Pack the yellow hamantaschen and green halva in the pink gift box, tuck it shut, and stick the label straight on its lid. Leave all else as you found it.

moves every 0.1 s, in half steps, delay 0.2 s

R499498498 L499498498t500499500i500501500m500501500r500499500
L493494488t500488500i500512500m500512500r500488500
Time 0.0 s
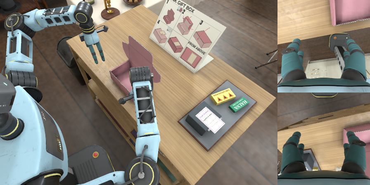C558 R498677340500600500454500589112t519434631i519566631m481566631r481434631e499633264 L440667415500600500546500411112t519566631i519434631m481434631r481566631e365627414

L484490473
L471480452t500489500i500511500m500511500r500489500
R499500496 L457472432t500489500i500511500m500511500r500489500
L451468422t500489500i500511500m500511500r500489500
L450468420t500489500i500511500m500511500r500489500
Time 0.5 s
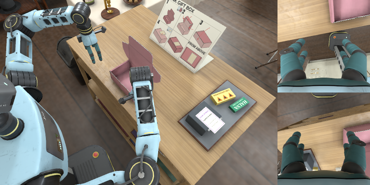C558 R498677340500600500454500589112t519434631i519566631m481566631r481434631e499633264 L437665411500600500546500411091t519553631i519446631m481446631r481554631e363628414

L458472430t500489500i500511500m500511500r500489500
L464478444t500489500i500511500m500511500r500489500
L475484461t500489500i500511500m500511500r500489500
Lt500494500i500511500m500511500r500489500
Lt500495500i500505500m500505500r500495500
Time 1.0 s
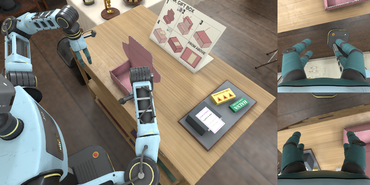C558 R498677339500600500454500589112t519434631i519566631m481566631r481434631e499633264 L429660397501600501546500411058t519536631i519462632m481462632r481538632e359631413

Lt500496500i500505500m500505500r500495500
Lt500495499i500506499m500506499r500494499
Lt500488497i500518496m500518496r500482496
Lt500499500i500502500m500502500r500498500
hold
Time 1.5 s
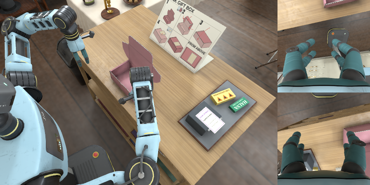C558 R498677340500600500454500589112t519434631i519566631m481566631r481434631e499633264 L428659396500600500546500411040t519527631i519472631m481472631r481528631e359631413

L499498496t500506501
L498498493
Li500498500m500498500r500502500
hold
L499498496
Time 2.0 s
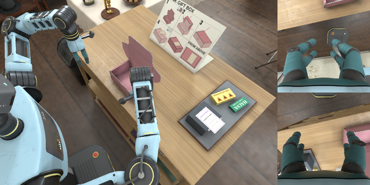C558 R498677340500600500454500589112t519434631i519566631m481566631r481434631e499633264 L428659395500600500546500411039t519528631i519473631m481473631r481527631e359631413

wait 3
L502502499500500498500
L515508499501500494500
L530516503503500486500
L550526508503502478500
L569534513506504468500
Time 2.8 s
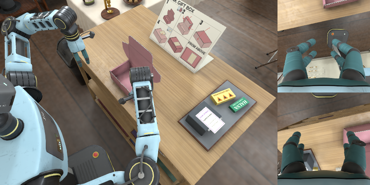C558 R498677340500600500454500589112t519434631i519566631m481566631r481434631e499633264 L429660395501600500546499411040t519528631i519472631m481472631r481528631e359631413

L586542519508506459500
L601546523512510450500
L614548524516516442500
L622544522520522435500
L626538517524530428500
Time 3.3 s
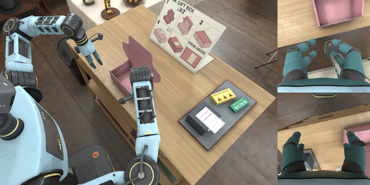C558 R498677340500600500454500589112t519434631i519566631m481566631r481434631e499633264 L445667399524597504542493410040t519528631i519472631m481472631r481528631e359633414

L624528506530538421500
L617518486533548417500
L603508459536560414500
L582500427538570413500
L553492394539582411500
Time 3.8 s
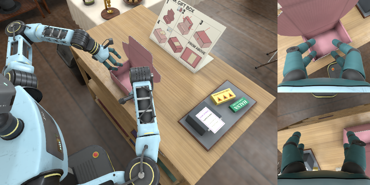C558 R498677340500600500454500589112t519434631i519566631m481566631r481434631e499633264 L471674401568573508517495402040t519528631i519472631m481472631r481528631e359638414

L520480359541592409500
L482464331546604404500
L446444310556614398500
L412428299571626390500
L376426301592636378500
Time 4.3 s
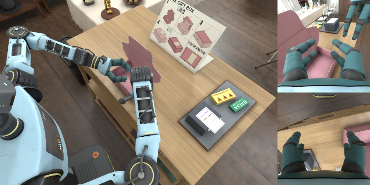C558 R498677340500600500454500589112t519434631i519566631m481566631r481434631e499633264 L479670378593524472466529411040t519528631i519472631m481472631r481528631e356643413

L348446322613646369500
L334480364629650363500
L340520421638650365500e553470517
L363554487642644374500e556464514
R499498498 L399570549642636391500e559464512
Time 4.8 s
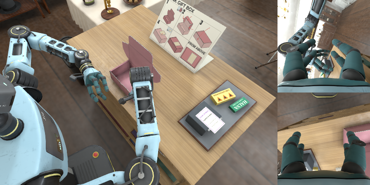C558 R498677340500600500454500589112t519434631i519566631m481566631r481434631e499633264 L454657342542507410477597497040t519528631i519472631m481472631r481528631e357643414

L438564600639622411500e557464510
L471544633633606430500e556468508
L496518649622586448500
L509492646610570461500
L514472633597552473500
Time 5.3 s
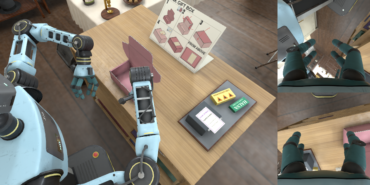C558 R498677340500600500454500589112t519434631i519566631m481566631r481434631e499633264 L436670355495577436565551557040t519528631i519472631m481472631r481528631e366637416

L515460613581538481500e531478501
L513458590565526487500e527484500
L509464564548518491500
L505476538530510495500
L502484519
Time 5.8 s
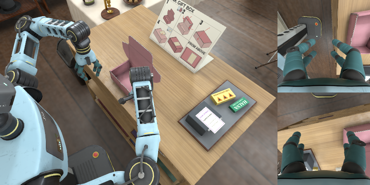C558 R498677340500600500454500589112t519434631i519566631m481566631r481434631e499633264 L438666380498599490587506549040t519528631i519472631m481472631r481528631e372632416

hold
L500496500
hold
hold
hold
R498500501504502499500
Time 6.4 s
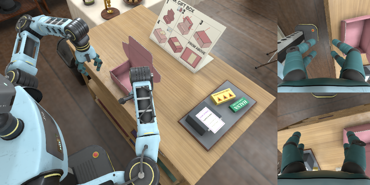C558 R498677340500600500454500589112t519434631i519566631m481566631r481434631e499633264 L439664384500600500589500546040t519528631i519472631m481472631r481528631e373631416

R498504510510506500500
R497508522518512500500
R496512534527520500500e504510491
R492512548536526503500e506510485
R488510559548532506500e508510475
R481504569559536512500e510514469
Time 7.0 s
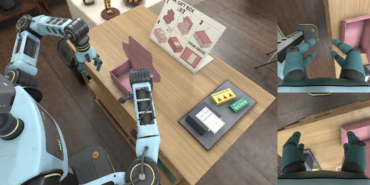C558 R497678343500600508459493591112t519434631i519566631m481566631r481434631e499634263 L439664384500600500589500546040t519528631i519472631m481472631r481528631e374631416

R473496576567540519500e511520466
R470480581576540527500e511520457
R474462582585540531500e510522451
R495434579595536532500e510526443
R526400568608530522500e510532436
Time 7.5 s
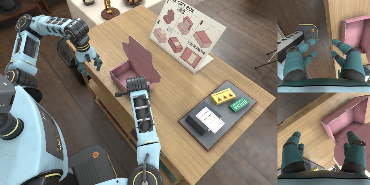C558 R494679358499590544484456589112t519434631i519566631m481566631r481434631e501637258 L439664384500600500589500546040t519528631i519472631m481472631r481528631e373631416

R557366545617518508500e509536424
R569340511624506489500e505534413
R557330471622490474500e498534407 Le502500500
R521336431614470464500e493532403 Le502500500
R472362396602450455500e487532402
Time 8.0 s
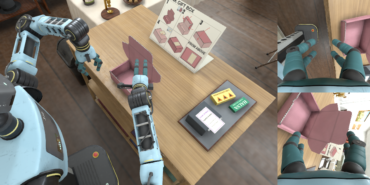C558 R500658372503539592505408539112t519434631i519566631m481566631r481434631e503642245 L439664384500600500589500546040t519528631i519472631m481472631r481528631e373631416

R422398367583430448500e482526407
R380438343561412443500e478520414 Le504504501
R353478328534398438500e477506424
R344524315503390431500e475496434
R358576308469394416500e478484441 Le504502501
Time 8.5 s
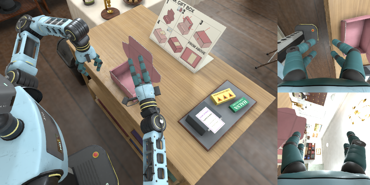C558 R495630354473477594477407471112t519434631i519566631m481566631r481434631e500647226 L439664384500600500589500546040t519528631i519472631m481472631r481528631e374632416

R394616311446408400500e479472450
R446640320432428384500e480460458
R498640333428448375500
R544624346430466374500
R578598359433480378500
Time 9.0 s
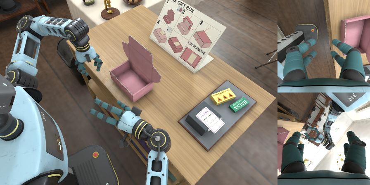C558 R468644317420521556452421462112t519434631i519566631m481566631r481434631e495644212 L439664384500600500589500546040t519528631i519472631m481472631r481528631e374632416

R598566372437492390500
R605538384442502401500
R600514397451508414500
R588498412460512428500
R569488428467512442500
